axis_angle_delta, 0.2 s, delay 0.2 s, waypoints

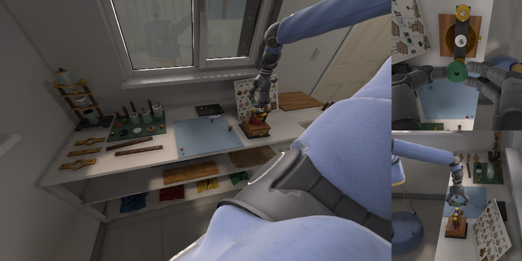R 419 -795 215, 0 2 -100, -86 52 1, 29, tips 0 -28 158, 15 25 159, -15 23 159. Base. Camera 116 -63 627, 57 -48 -66, -65 -76 0

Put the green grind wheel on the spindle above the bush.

position: -3.2 -4.1 0.4; rotation: -0.90 0.36 0.25 0.7; gripper: 1.5; thumb: 0.0 0.4 -0.1; index: 0.0 -0.4 -0.1; middle: 0.0 -0.3 -0.1
base: 0.0 0.0 0.0
